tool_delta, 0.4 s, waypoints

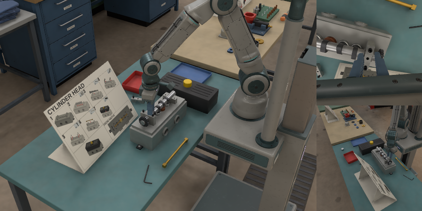R -32 975 1220, 0 100 0, -23 0 -97, 22. Camera 1144, 0 61 79, 100 0 0

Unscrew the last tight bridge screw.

R507502500499501606500
